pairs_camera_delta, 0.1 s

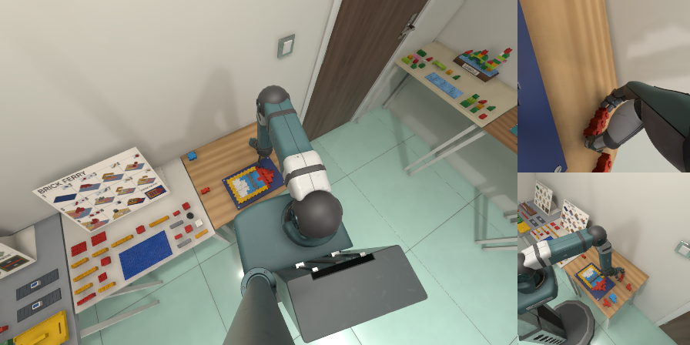R 4 -156 1145, 34 3 94, -77 -57 30, 64, tips 14 6 124, 21 85 125, 4 85 125. Base. Camera 994, 0 -42 -91

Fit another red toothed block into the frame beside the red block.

position x=+0 y=-1 z=-1 rotation rx=-8.0 ry=-3.9 rz=+18.9 grip=-3 thumb thumb_x=+1 thumb_y=+2 thumb_z=+0 index index_x=+0 index_y=-3 index_z=+0 middle middle_x=+0 middle_y=+0 middle_z=+0 | base forward=+0 left=+0 turn_left=+0.0
